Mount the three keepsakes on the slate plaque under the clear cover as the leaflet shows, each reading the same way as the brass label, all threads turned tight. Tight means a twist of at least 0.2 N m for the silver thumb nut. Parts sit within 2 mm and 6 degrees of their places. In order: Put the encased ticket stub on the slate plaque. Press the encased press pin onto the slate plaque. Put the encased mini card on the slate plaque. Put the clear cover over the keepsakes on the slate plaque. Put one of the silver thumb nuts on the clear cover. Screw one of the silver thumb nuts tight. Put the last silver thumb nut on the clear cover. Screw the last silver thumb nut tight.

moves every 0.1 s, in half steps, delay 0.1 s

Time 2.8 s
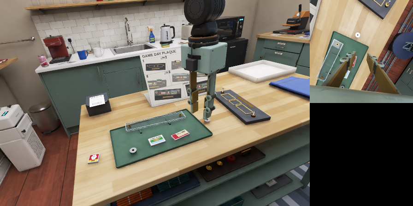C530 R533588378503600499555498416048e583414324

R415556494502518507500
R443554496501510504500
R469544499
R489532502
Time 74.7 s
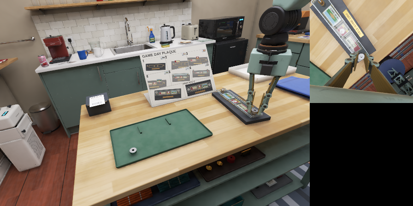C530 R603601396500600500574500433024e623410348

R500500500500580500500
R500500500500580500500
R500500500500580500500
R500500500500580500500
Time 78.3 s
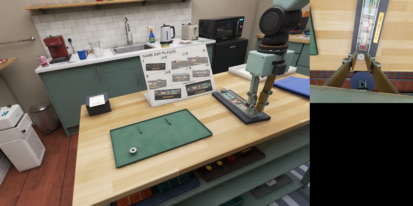C530 R603601396500600500593500537035e624411348

R500500500500422500500
R500500500500422500500
R500500500500424500500
R500500500500424500500
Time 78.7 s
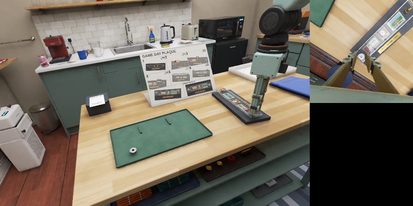C530 R603601396500600500556500583035e624411348

R500500500500422500500
R500500500500422500500
R500500500500422500500
R500500500500422500500
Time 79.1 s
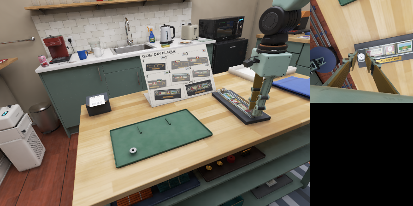C530 R603601396500600500498500600035e623411348

R500500500502422500500
R500500500502422500500
R500500500500424500500
R500500502500424500500
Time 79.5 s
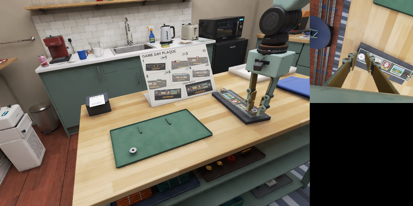C530 R603601396500600500441500581035e623411348

R500500500500422500500
R500498498500428500500
R500500500500456500500
hold
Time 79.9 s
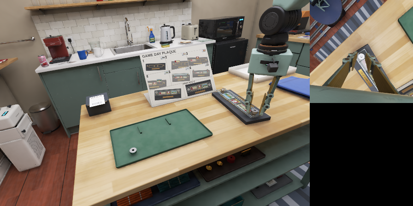C530 R603601396500600500410500543035e623410348

hold
hold
R500500500500504500480
R500500500500512500500
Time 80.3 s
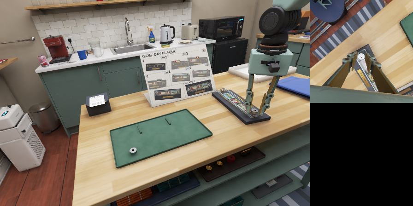C530 R603601396500600500410500544035e623411348

R500500500500538500500
R500500500500566500500
R500500500500578500500
R500500500500578500500
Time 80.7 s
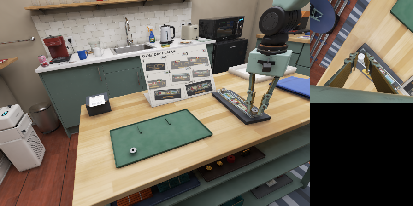C530 R603601396500600500437500578026e623411348

R500500500500578500500
R500500500500578500500
R500500500500578500500
R500500500500578500500
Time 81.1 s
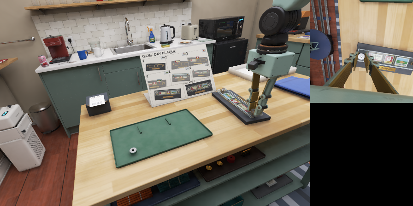C530 R603601396500600500492500600026e623411348

R500500500500576500500
R500500500500576500500
R500500500500578500500
R500500500500578500500
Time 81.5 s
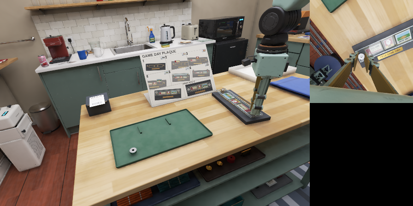C530 R603601396500600500550500587026e623411348

R500500500500578500500
R500500500500578500500
R500500500500578500500
R500500500500578500500
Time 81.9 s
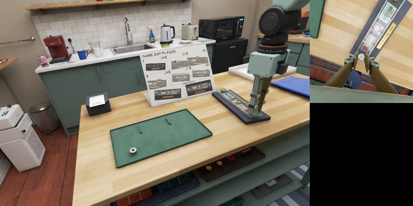C530 R603601396500600500591500542026e623411348

R500500500500576500500
R500500500500576500500
R500500500500578500500
R500500500500578500500
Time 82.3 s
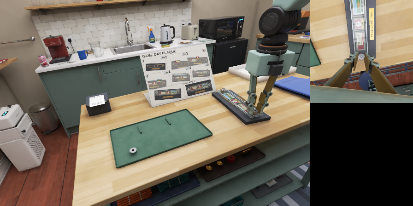C530 R603601396500600500599500484026e623411348

R500498500500578500500
R500498500500578500500
R500500500500578500500
R500500500500578500500
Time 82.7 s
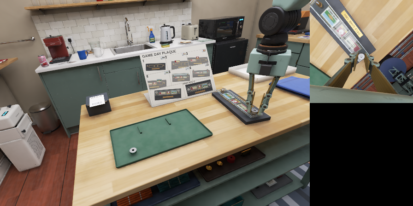C530 R603601396500600500572500430025e623411348

R500500500500578500500
R500500500500578500500
R500500500500578500500
R500500500500580500500
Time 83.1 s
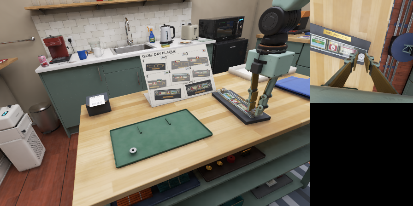C530 R603601396500600500520500402027e623411348

R500500500500580500500
R500500500500578500500
R500500500500578500500
R500500500500578500500
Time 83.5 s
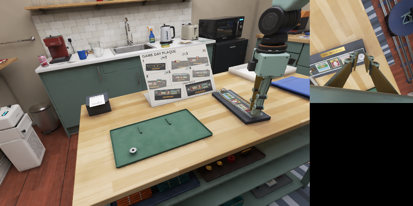C530 R603601396500600499461500408026e623411348

R500500500502578500500
R502500500500574500500
R500500500500546500500
hold
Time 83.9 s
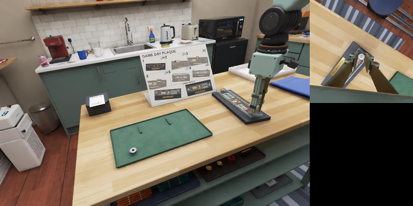C530 R603601396500600499421499438025e623411348

hold
R500500500500500500500
hold
hold
R500500500500498500512
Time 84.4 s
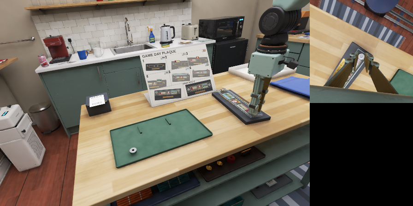C530 R603601396500600500421500439025e623411348

hold
hold
hold
hold
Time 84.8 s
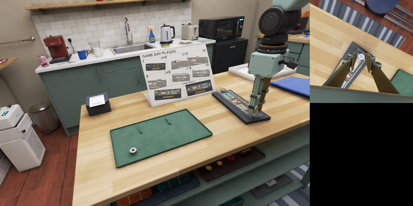C530 R603601396500600500421500438037e623411348

hold
R500484500500500500506
R494466499500498500500
R467450490500490500500
R434450482500476500500
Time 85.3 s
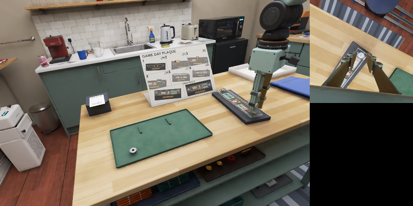C530 R600594395499600500423500436043e623406344

R404462472500458498500
R387480466500444500500
R377494466498438500500
R377498466498436501500
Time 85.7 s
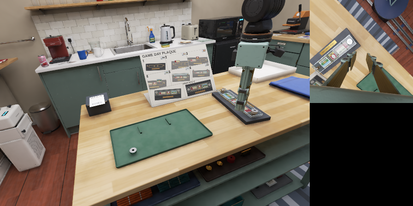C530 R577588389501600501453501412043e609404334

R377500464498436501500
R377502464500436502500
R377502464499438504500
R377502464499438504500
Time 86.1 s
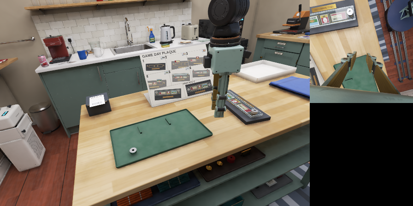C530 R550588381502600500501500400043e593409327

R377502466499436504500
R377502464499436504500
R379500466499438504500
R377500464499438506500
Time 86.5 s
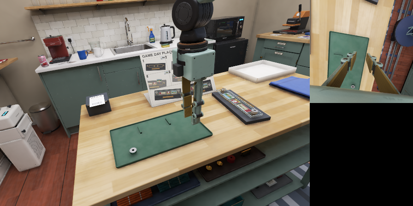C530 R523588373502600500548499412043e578415320

R377502464499438506500
R379502464499438504500
R377504466499438504500
R378510468499438504500
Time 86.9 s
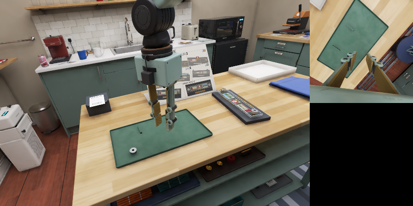C530 R496588365502600500583498445043e563424313

R384522468499440504500
R394536470501446504500
R425552480501464506500
R459556490501484506500
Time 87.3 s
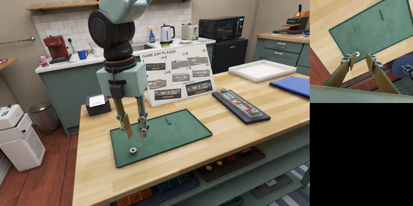C530 R474595358503600500598497481043e550438309

R486546499501496506500
R498528500
R504512501501500504500
R501504502
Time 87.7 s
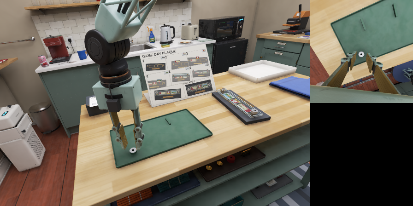C530 R472602358501600500599499483043e548442310

hold
hold
hold
R500516502
